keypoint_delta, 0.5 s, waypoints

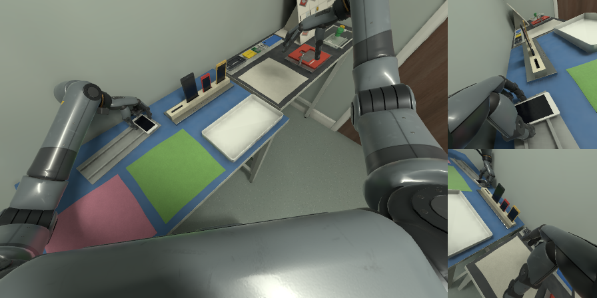R 282 347 615, -2 100 1, -90 -2 44, 96, tips 17 -13 122, 29 106 123, 6 107 125, -18 107 121. L -328 521 438, 17 98 -11, -49 -1 -87, 32, tips 17 -11 124, 26 -76 125, 6 -43 74, -13 -40 67. Base. Camera 542, 0 86 50, 100 0 0

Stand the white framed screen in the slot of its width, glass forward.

R500500500t500500500r500500500 L500487500509500516491500485t501481498i499517497m500500494r500500494 B500500500
